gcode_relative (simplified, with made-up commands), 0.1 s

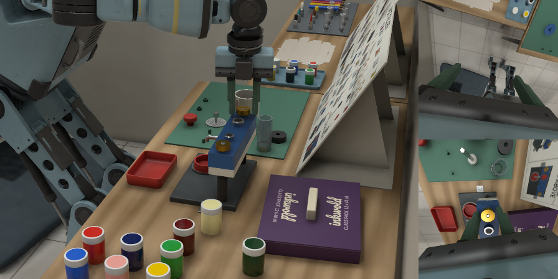R 581 -397 136, 1 0 -100, 98 18 1, 35. L 353 238 356, 0 0 -100, 0 -100 0, 110. Camera 849 -1649 703, -23 86 -45, 96 26 1

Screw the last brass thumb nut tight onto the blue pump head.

T1 G91 G1 X0.0 Y-0.7 Z0.3 A0.0 B-0.1 C11.4 S34.7
